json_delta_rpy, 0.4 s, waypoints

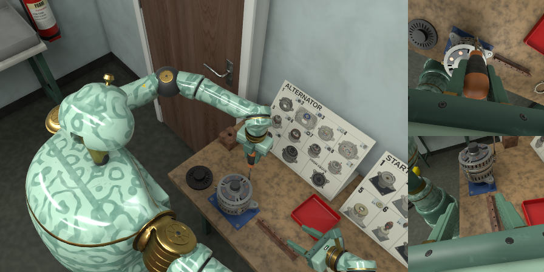R 394 -377 223, -2 88 -48, 100 2 -1, 60. L 469 -97 275, 0 1 -100, 23 -97 -1, 29. Base. Camera -71 -521 1283, 38 47 -80, 76 -65 -3

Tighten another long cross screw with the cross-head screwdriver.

{"right": {"position": {"x": 0.4, "y": 0.1, "z": 0.0}}, "left": {"position": {"x": 1.1, "y": 0.4, "z": -2.5}, "rotation": {"roll": 0.5, "pitch": 0.6, "yaw": -54.0}, "grip": 0.00}}
